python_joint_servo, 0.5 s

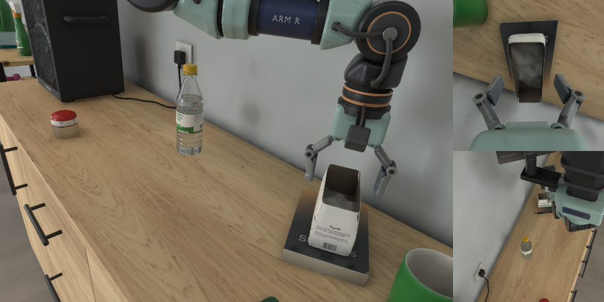R joints 57 35 54 0 -87 96, 292 -450 109, 1 -1 -100, -45 89 -1, 92. Torso joints 468. Base. Camera -144 -631 380, 61 64 -46, 74 -67 7
arm.servo_j([0.997, 0.603, 0.936, 0.004, -1.527, 1.673])
arm.gripper.move(0.092)
torso.move(0.468)
base.move(0.000, 0.000, 0.000)

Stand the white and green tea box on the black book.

arm.servo_j([0.997, 0.597, 1.176, 0.004, -1.765, 1.674])
